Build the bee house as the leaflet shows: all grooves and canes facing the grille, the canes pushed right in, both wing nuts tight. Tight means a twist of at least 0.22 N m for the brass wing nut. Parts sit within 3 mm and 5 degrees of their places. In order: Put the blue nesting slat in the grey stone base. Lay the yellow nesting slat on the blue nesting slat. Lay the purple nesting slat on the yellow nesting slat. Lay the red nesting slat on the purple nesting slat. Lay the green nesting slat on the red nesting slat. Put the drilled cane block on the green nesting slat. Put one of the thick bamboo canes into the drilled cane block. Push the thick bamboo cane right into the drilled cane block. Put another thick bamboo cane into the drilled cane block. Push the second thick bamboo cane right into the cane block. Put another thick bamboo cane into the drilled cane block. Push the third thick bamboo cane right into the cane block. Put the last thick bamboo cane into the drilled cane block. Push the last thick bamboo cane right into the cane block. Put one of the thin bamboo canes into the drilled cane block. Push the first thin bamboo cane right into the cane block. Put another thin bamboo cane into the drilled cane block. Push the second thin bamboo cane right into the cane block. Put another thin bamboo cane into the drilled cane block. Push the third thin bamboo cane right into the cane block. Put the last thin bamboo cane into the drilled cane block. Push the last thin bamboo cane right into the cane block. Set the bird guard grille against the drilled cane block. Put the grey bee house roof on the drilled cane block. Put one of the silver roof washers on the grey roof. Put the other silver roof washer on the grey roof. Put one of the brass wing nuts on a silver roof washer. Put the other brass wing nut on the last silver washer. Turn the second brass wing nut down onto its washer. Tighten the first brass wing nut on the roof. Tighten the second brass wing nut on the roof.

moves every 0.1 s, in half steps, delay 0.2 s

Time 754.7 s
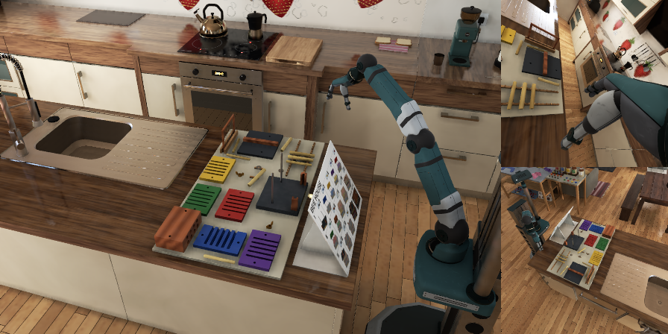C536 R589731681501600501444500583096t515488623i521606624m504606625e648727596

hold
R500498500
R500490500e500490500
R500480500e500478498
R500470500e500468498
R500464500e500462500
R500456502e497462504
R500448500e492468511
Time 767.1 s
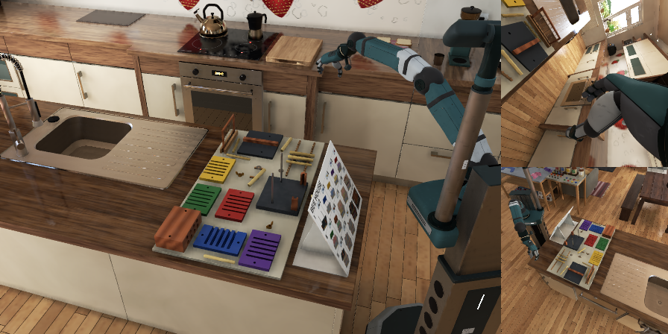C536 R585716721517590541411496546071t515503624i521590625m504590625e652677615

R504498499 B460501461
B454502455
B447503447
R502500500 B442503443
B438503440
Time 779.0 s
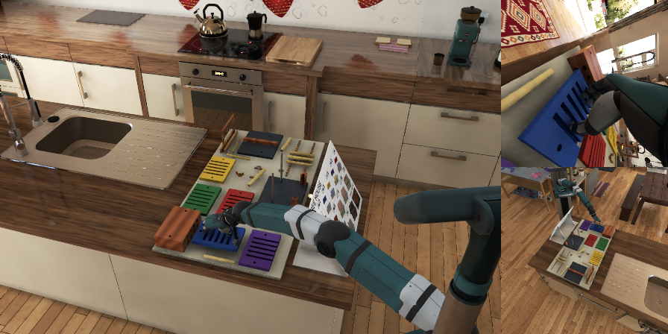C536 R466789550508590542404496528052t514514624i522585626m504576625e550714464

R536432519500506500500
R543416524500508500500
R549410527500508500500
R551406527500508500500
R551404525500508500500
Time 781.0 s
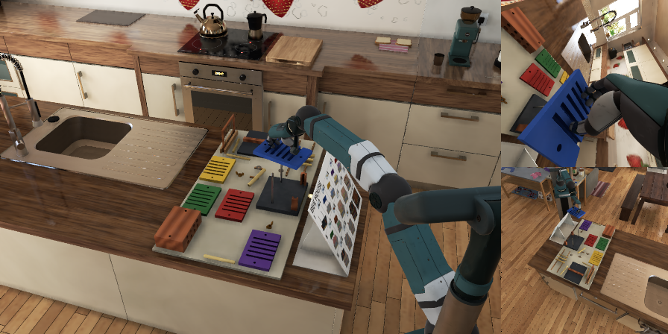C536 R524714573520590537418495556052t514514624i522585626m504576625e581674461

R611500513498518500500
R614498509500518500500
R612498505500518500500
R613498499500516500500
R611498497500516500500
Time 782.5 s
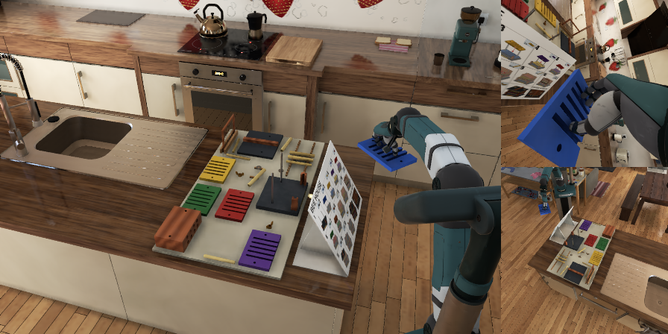C536 R614714569535591522455495589052t514514624i522585626m504576625e610656445

R603500455500520500500
R601500453498518500500
R593500452498518500500
R581498454500516500500
R559498464500512500500
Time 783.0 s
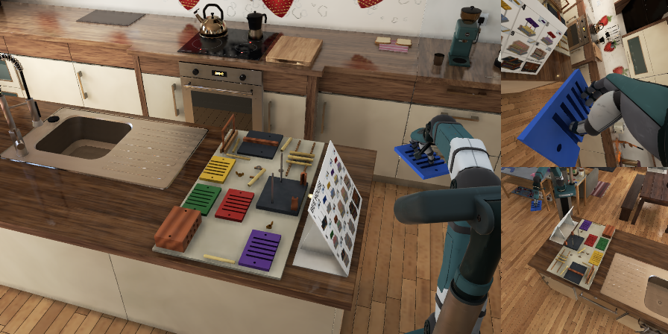C536 R640714557538591516472495596052t514514624i522585626m504576625e616652436

R539498477500508500500
R520500489
hold
hold
hold
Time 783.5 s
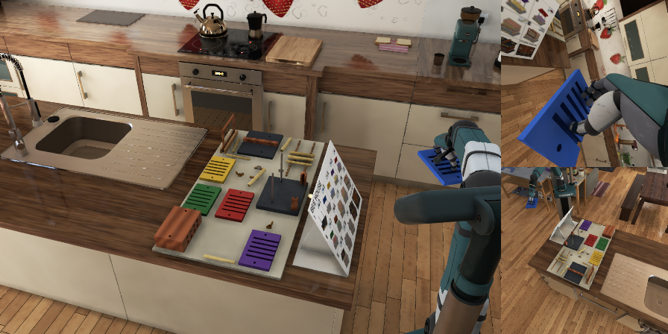C536 R654714549539591512482494598052t514514624i522585626m504576625e617651431

hold
B500500504
B500500512
B500500521
R498498500 B500500529
B500500537
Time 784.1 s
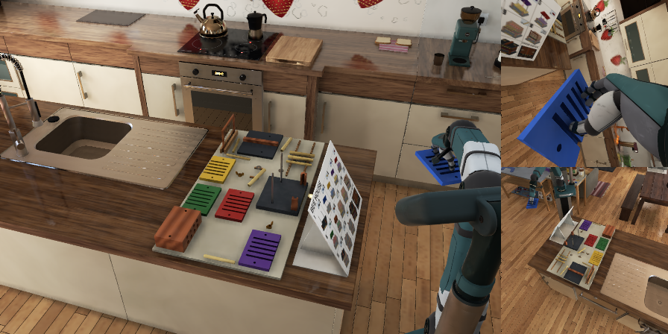C536 R652714549539591513480495598052t514514624i522585626m504576625e617651431

B500500544
R498500500 B500500551
B500500558
B500500564
B500500569
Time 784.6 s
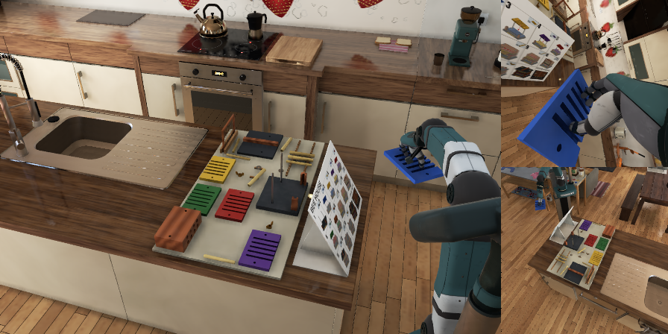C536 R625714553536591519464495593052t514514624i522585626m504576625e611651431

R498498500 B500500573
B500500577
B500500580
B500500582
B500500583
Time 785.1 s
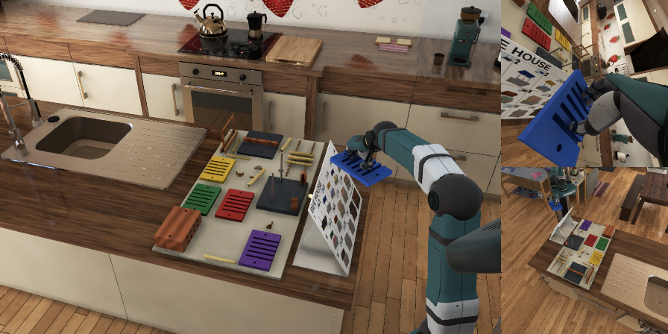C536 R580714550530591528441495580052t514514624i522585626m504576625e601651429

B501500584
B501500584
B500500582
B500500579
B500500576
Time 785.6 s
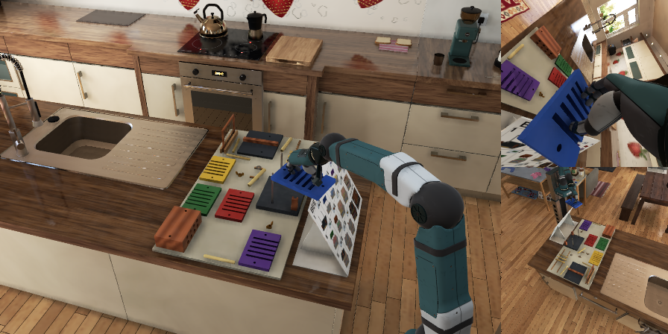C536 R533714532520591536419495558052t514514624i522585626m504576625e589651423

B500500572
B500500568
B500500562
B500500556
R500500500 B500500549
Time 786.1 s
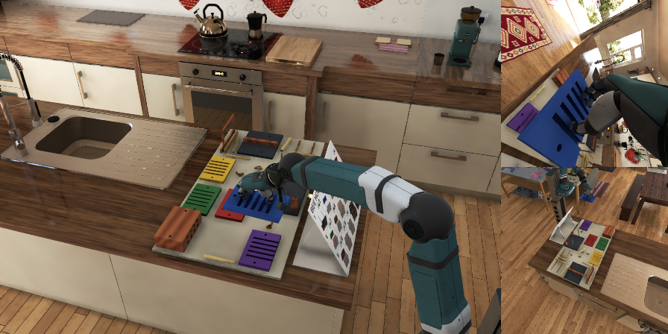C536 R498714505509591540406495534052t514514624i522585626m504576625e582651414

B500500542
B500500534
R502498502 B500500526
B500500518
B500500510
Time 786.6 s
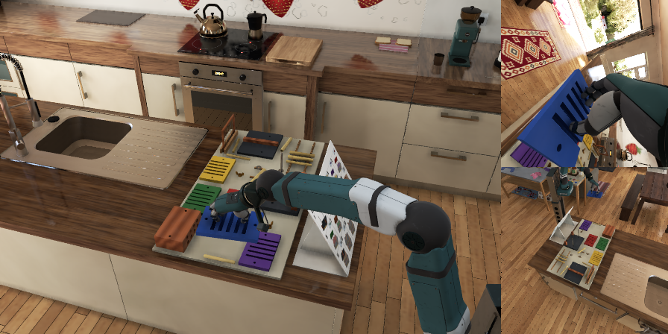C536 R481714484503591541402495519052t514514624i522585626m504576625e578651408

R500500500 B503500503
B512500500
B524500499
B536500500
B546500500
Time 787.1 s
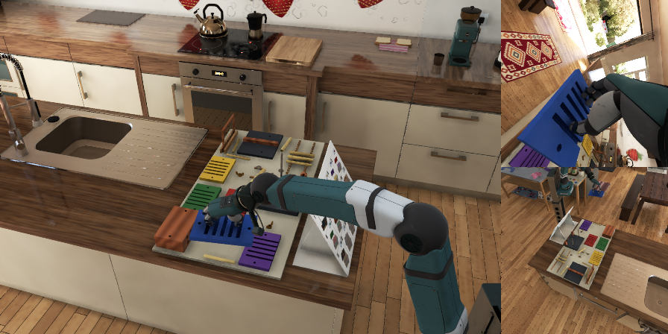C536 R477714482502591541401494516052t514514624i522585626m504576625e575651407

B554500500
B560500500
B564500500
B566500500
B564500500
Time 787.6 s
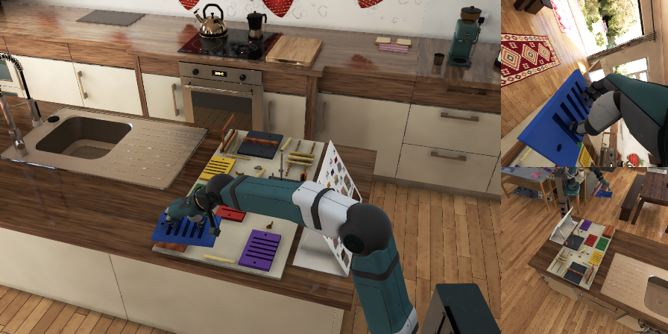C536 R452714482502591541401495516052t514514624i522585626m504576625e550651407

B560500500
R504498501500500500500 B553500500
B545500500
B534500500
B522500500
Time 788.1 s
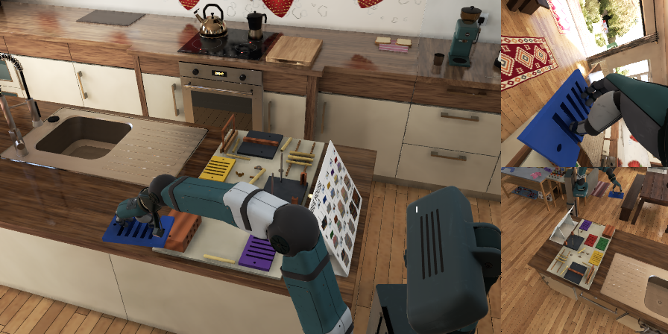C536 R416714482502591541401495516052t514514624i522585626m504576625e517651408

B510500500
B505500498
B508500495
B515500492
B522500489
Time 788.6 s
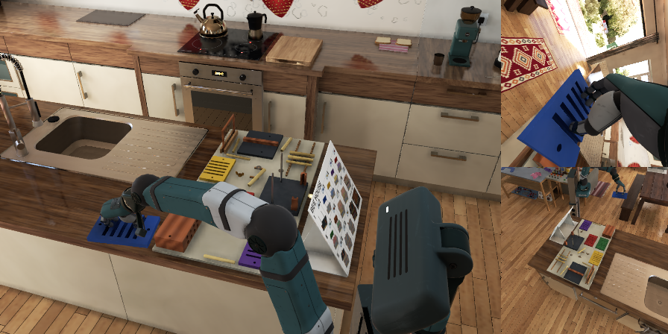C536 R409714482502591541401495516052t514514624i522585626m504576625e506651408

B529500487
B536499484
B542499481
B547499479
B553499477
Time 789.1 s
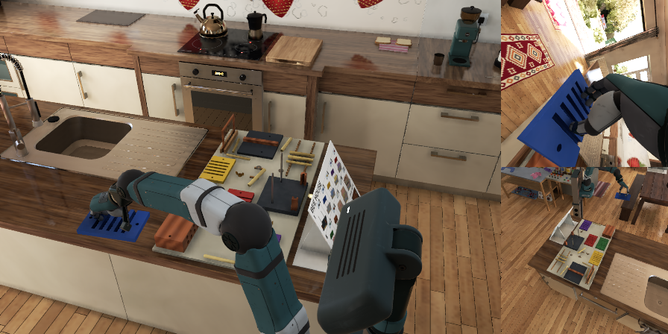C536 R400714488504591541402495521052t514514624i522585626m504576625e494651410

B557499474
R500500502 B561498472
B565498470
B568498470
B570498469
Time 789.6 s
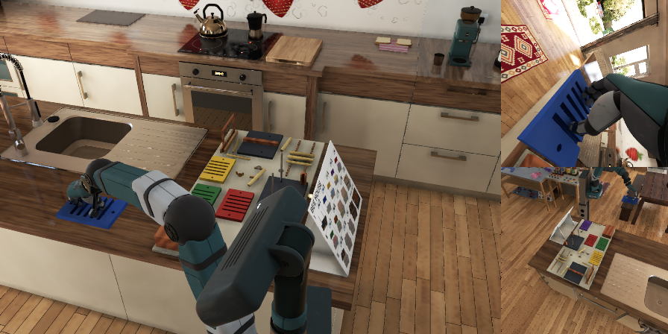C536 R378714505508591540405495531052t514514624i522585626m504576625e467651416

B572498467
B573498467
B574498467
B573498467
B572498467
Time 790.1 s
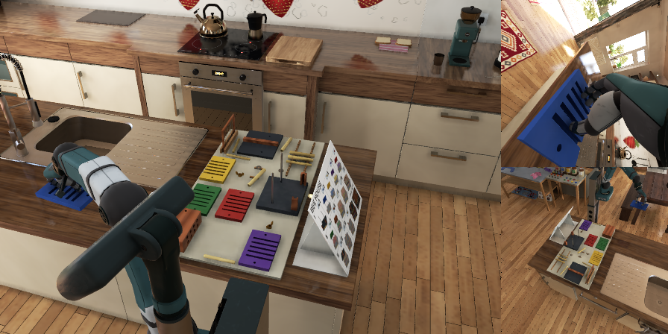C536 R355714527513591539409495542052t514514624i522585626m504576625e433651427

B571498467
B569498469
B566498470
B562498472
B558498474
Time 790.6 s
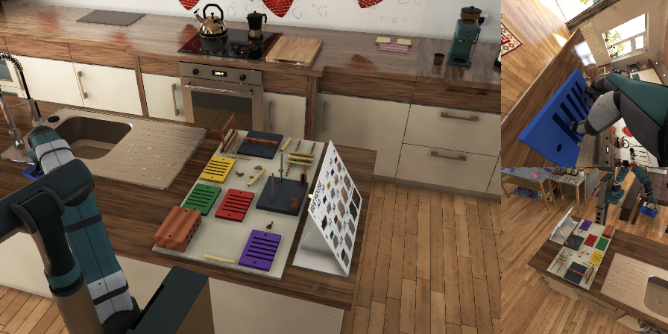C536 R334714552518591537415495553052t514514624i522585626m504576625e399651443

B553498477
B548498479
B543499482
R500498498 B537499485
B531499487
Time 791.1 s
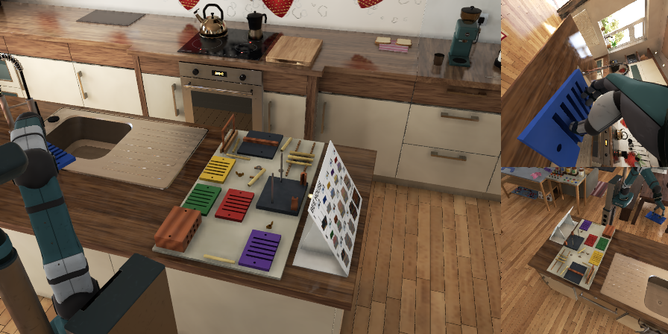C536 R322714572521591535421495561052t514514624i522585626m504576625e375651459

B524499489
B517499493
B511499496
hold
B501499494
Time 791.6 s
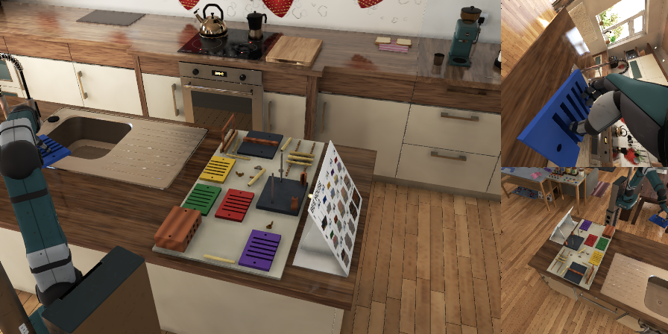C536 R315714582522591534423495564052t514514624i522585626m504576625e363651468

B501499485
B503499475
R500500502 B504499467
R500500502 B506499460
B507499453
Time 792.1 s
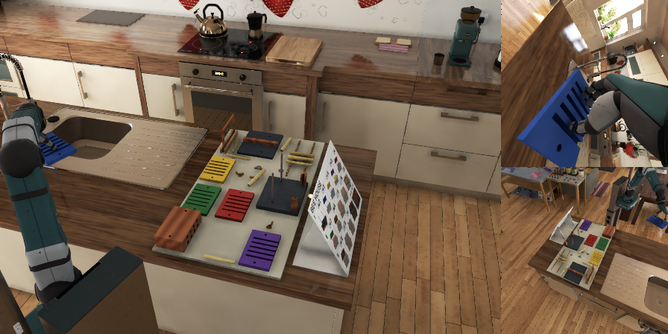C536 R320714585524591534425495566052t514514624i522585626m504576625e363651469

R502500500 B508499447
B508499440
B509499434
B510499429
B511499425
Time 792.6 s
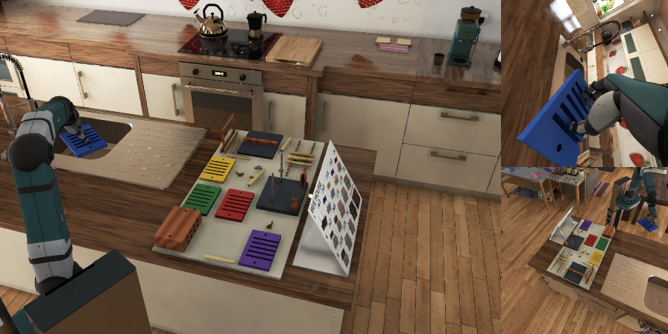C536 R350714598530591528441495581052t514514624i522585626m504576625e366651475

R502500502 B511499423
B511498420
B511498418
B512498418
B512498419
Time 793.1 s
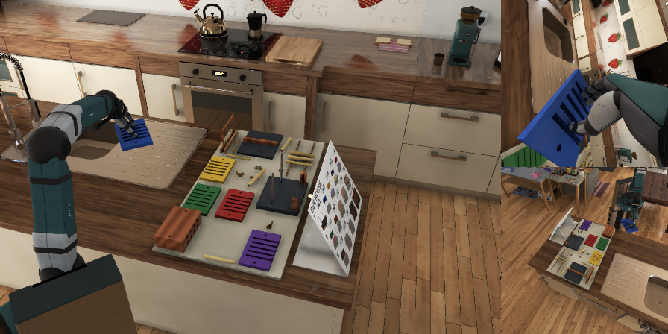C536 R389714606537591519464495593052t514514624i522585626m504576625e374651483

R500498500500500500500 B511498421
B510498424
R500498498 B510498427
B509498431
B508498436
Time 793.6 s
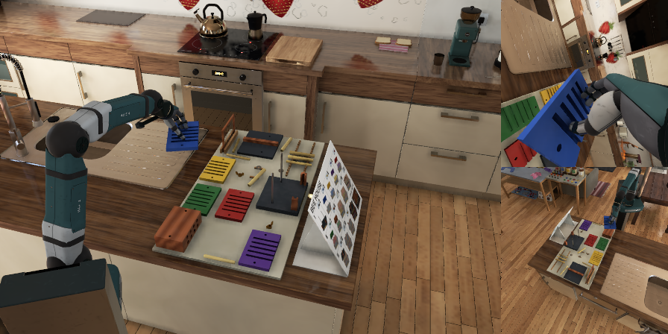C536 R439714600541591506497495600052t514514624i522585626m504576625e384651489

B508498441
B507498448
B506498457
R498500500 B504498464
B503499472
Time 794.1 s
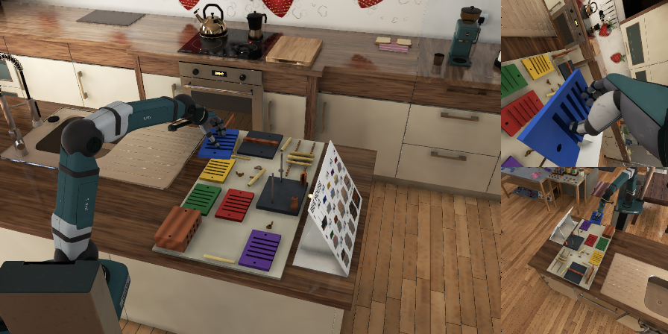C536 R468714588541591497517495598052t514514624i522585626m504576625e392651491

R498498500 B502499479
B501499488
R498498502
hold
hold
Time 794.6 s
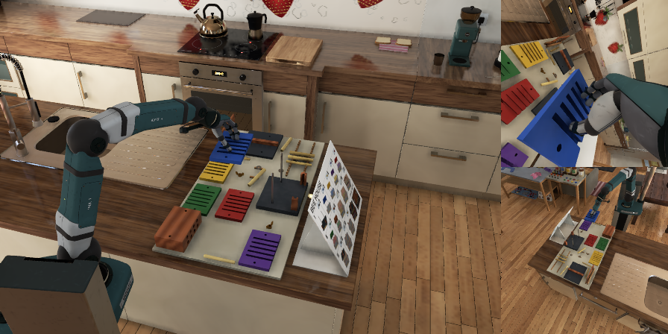C536 R480714582541591494526495596052t514514624i522585626m504576625e396651491

hold
hold
hold
hold
R509506507 B500500500
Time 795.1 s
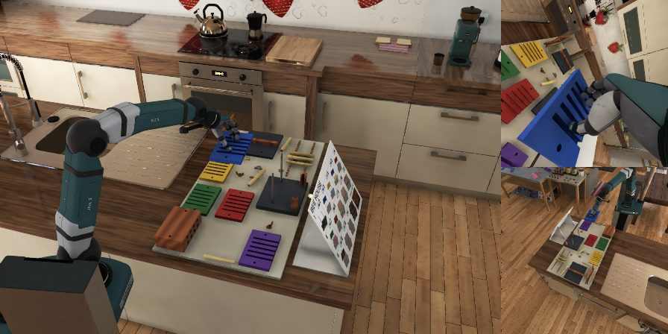C536 R480714581541591494526495596052t514514624i522585626m504576625e396651491

R520516515
R538534529500502500500
R553548541
R566558551500502500500
R571562554500504500500
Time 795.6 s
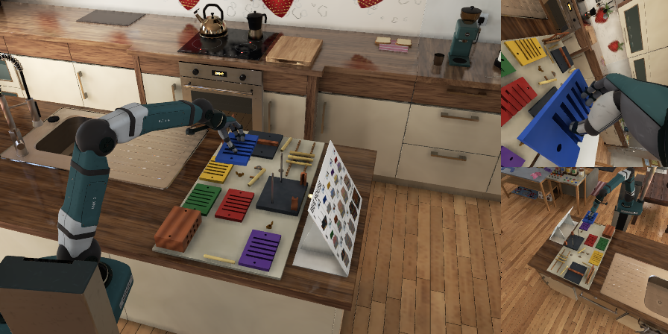C536 R484718584541591494527495596052t514514624i522585626m504576625e400653495

R573564554
R573564554500502500500
R573564556500502500500
R573564556
R567560554502502498500
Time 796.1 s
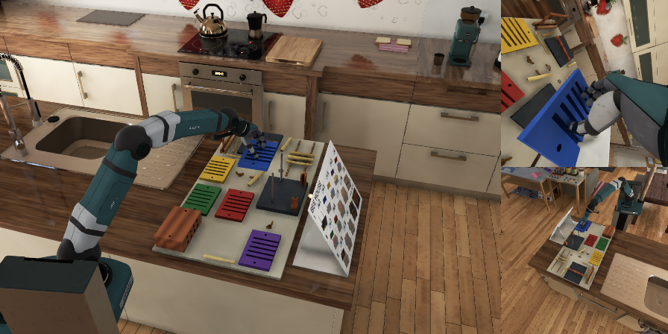C536 R503734599539592492529496596052t514514624i522585626m504576625e417668512

R560552546502502498500
R544538534
R528526520t500492501i500501500m500501501
R513512510
R504502503500500500500
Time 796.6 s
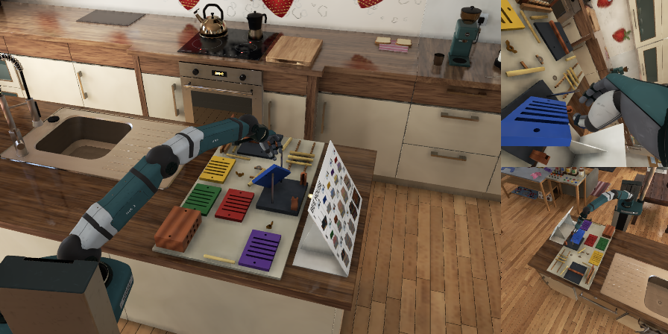C536 R519749611539592491531496595029t516530622i521571625m504576625e431693525

hold
hold
R500488502t500502500i500498500m500497500
R501474504t500505500i500495500m500495500
R503460504m500495500
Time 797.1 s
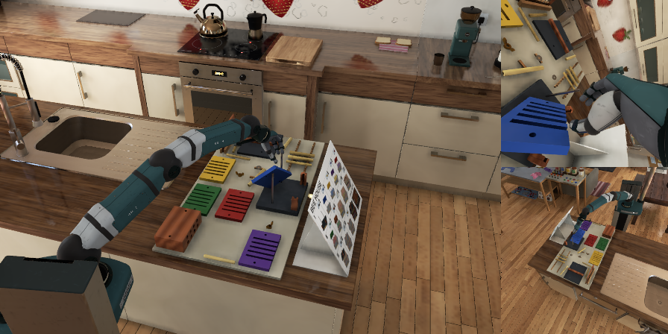C536 R521751613539592491531496595045t515517624i522576625m504577625e432697526

R504456501502502498500t500504500i500495500m500495500
R508464489506504497500t500503500i500496500m500496500
R512476471511508495500t500503500
R518486444517514492500i499498500
R523492420524518487500t501510498i499493498m500496498
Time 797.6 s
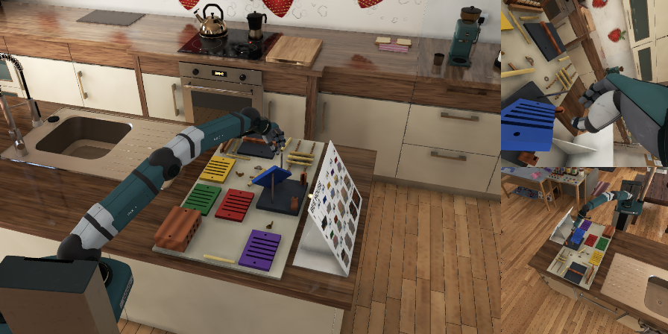C536 R522741612540591493533493594031t515523624i522569625m504569625e432696525

R527492403528522486500t500502500i500498500m500499500
R528494397530524484500t500499500i500502500m500501500
R530496399528522484500t499496501
R526496411526520485500
R521498434520514489500
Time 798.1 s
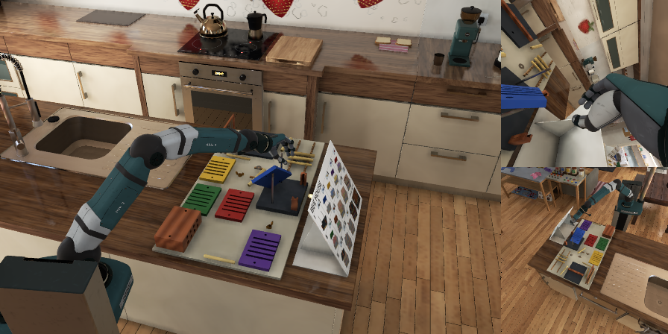C536 R529738589551586506547466581026t516527624i521567625m504568625e426674510

R514500459511508493500
R509500481
R503500492500502500500
R503500496
hold
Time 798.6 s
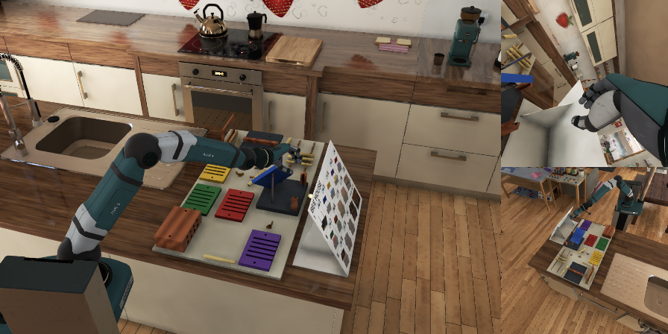C536 R533737578558580512551453572028t515525624i521568625m504569625e425669503

hold
hold
B500500503
B500500510
B500500521
R498500502 B500500533
